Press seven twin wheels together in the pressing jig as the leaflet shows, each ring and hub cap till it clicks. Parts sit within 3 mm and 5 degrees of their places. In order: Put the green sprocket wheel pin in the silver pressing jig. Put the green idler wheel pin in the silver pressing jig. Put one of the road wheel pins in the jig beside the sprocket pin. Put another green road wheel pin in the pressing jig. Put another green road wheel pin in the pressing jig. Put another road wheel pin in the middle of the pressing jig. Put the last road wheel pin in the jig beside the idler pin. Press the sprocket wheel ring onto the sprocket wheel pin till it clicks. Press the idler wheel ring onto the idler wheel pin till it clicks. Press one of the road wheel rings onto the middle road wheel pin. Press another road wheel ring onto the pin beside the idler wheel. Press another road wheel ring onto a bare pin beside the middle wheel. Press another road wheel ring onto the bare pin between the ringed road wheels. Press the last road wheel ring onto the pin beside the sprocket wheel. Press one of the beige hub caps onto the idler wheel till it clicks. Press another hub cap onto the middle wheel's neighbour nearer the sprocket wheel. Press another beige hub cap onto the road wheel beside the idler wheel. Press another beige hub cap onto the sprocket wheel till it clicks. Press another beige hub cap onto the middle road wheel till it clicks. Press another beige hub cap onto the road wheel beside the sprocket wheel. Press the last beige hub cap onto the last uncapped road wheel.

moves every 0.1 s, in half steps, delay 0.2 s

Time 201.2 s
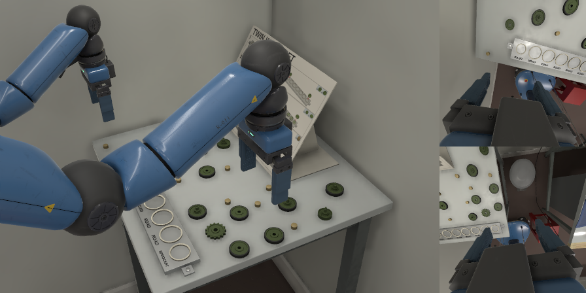C535 R510633404500600500546500411094e449595357 L417649500500600500546500411094e369615441

hold
R500496500 L510496497500504497500
R503492500 L525490493501508494500
R510490502503498495500 L542482489504514492500
R519492505507494489500 L560476485504520489500
R529494507512490483500 L577468481503522487500
R537494511517486476500 L592462477503522487500
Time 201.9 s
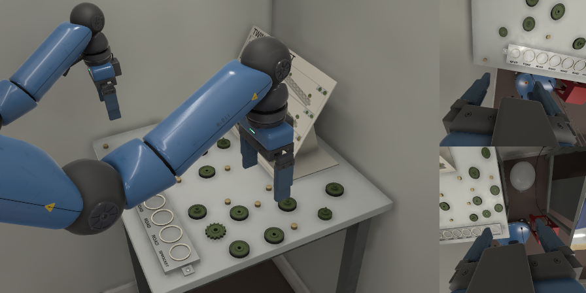C535 R512631405503600502547500412094e449595357 L424646498505600501538499408094e371615441

R540496514518484475500 L598460474503520487500
R540496514518484475500 L599460473503520487500
R537498514518484472500 L593464475504522486500
R533496512518484472500 L580468478503522485500
R525496508517486476500 L561474483503518487500
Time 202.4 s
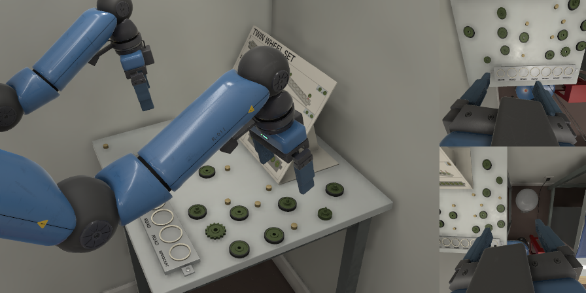C535 R522630408523595519559502419094e447598354 L449636492517599502518499402094e382610443

R518494506515488480500 L542480489502516490500
R511496504510492487500 L526488491502510493500
R505500503 L516492495500504497500
hold
hold
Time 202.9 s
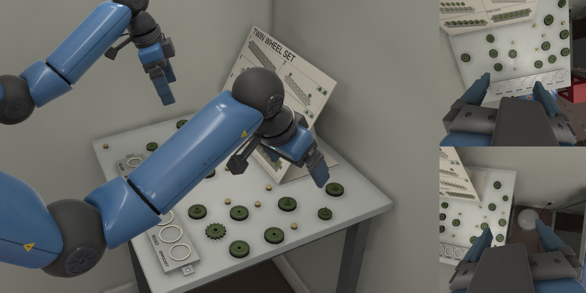C535 R528629410537587534568500426094e443604348 L463631488525597501504500400094e389606444

R500498500 L500500500
hold
hold
hold
hold
B503501500
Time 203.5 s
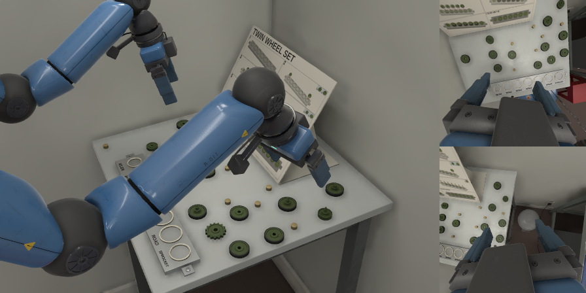C535 R528629410537587534567500426094e443603349 L464630488525597501504500400094e390606444

B508504501
B514506502
L502504506 B518508502
B523510502
B526511503
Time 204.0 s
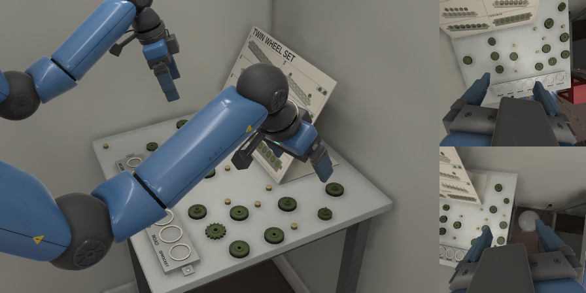C535 R530629414537587534568500426094e445603352 L466630491526597501504500400094e391606447

B528512503
B529513503
B530513503
B529513504
B527512503
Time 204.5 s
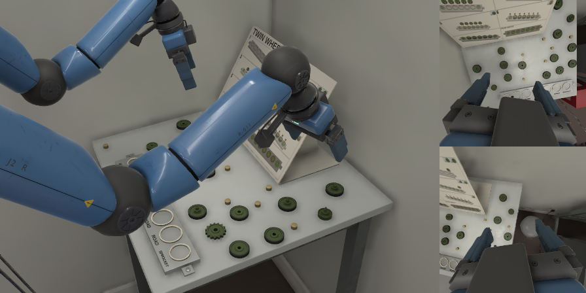C535 R541629429536587534568500427094e455603365 L475630506525597501505500400094e401606460

B525511503
B522509502
B518508502
B513506501
B507503501
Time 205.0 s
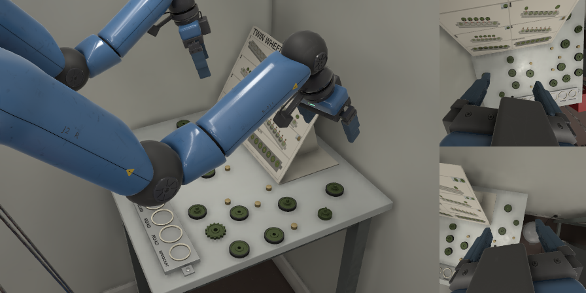C535 R550630443536587534569500428094e465603378 L483631519525597501506500400094e409606473

hold
hold
hold
hold
hold
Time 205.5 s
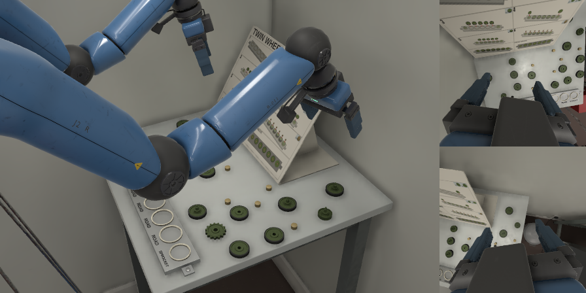C535 R551629446536587535569500428094e468603382 L484630521525597502507500400094e411606476

hold
hold
hold
hold
R499500498 L499500498
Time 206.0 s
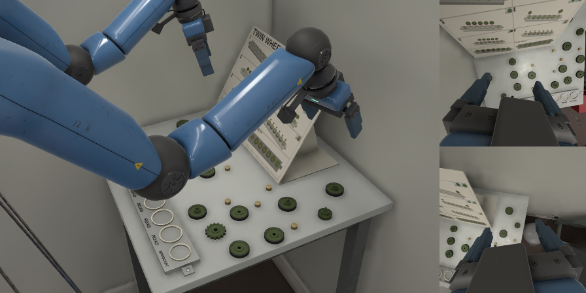C535 R551630446536587535569500428094e468603382 L484630522525597502507500400094e411606476

R500506500e500508500 L500506500e500508500
R500518500e500518500 L500518500e500518500
R500528500e500530500 L500528500e500530500
R500538500e500538500 L500538500e500538500
R500546500e499542498 L500546500e499542498
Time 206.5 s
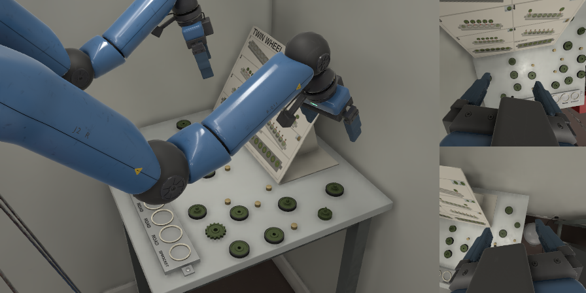C535 R551632446536587535569500428094e468605382 L484633521525597502507500400094e411608476

R500548500e499542498 L500548500e499542498
R500546500e499542498 L500546500e499542498
R499542498e500542500 L499542498e499542498
R499540498e500542500 L499540498e500542500
R500540500e500542500 L500540500e500542500
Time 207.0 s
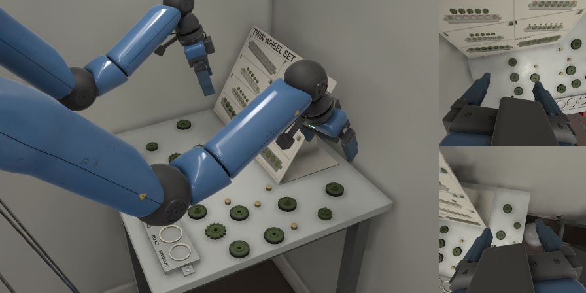C535 R551645446536587535569500428094e467616381 L484646521525597502507500400094e411619475

R500540500e500542500 L500540500e500542500
R500540500e500542500 L498540501e500542500
R500540500e500542500 L498540501e500542500
R500540500e500542500 L500540500e500542500
R500540500e500542500 L500540500e500542500
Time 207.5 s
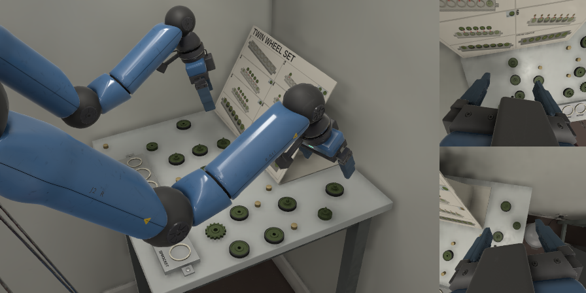C535 R551657446536587535569500428094e467628381 L484658521525597502507500400094e411631475

R499542498e500542500 L499542498e500542500
R499542498e500542500 L499542498e500542500
R500540500e500542500 L500540500e500540500
R500540500e500540500 L500540500e500540500
R498538501e500540500 L500538500e500540500
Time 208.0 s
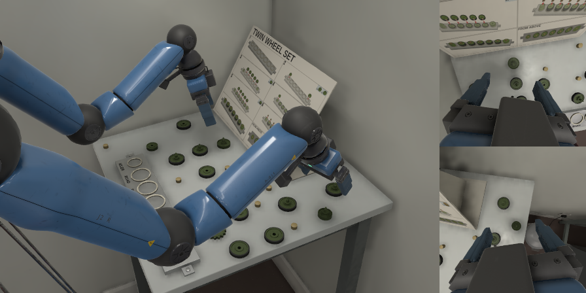C535 R551669446536587535569500428094e467640381 L484670521525597502507500400094e411643475

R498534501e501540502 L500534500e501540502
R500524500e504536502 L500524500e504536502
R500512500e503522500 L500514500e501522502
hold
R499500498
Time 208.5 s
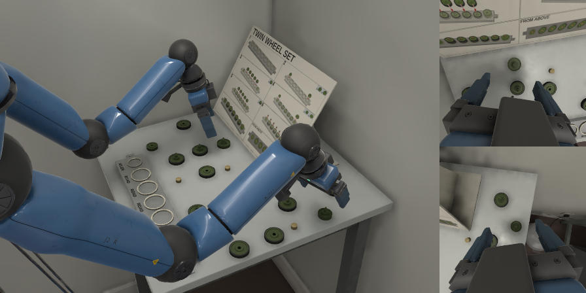C535 R551678446536587535569500428094e468651382 L484679521525597502507500400094e411654476

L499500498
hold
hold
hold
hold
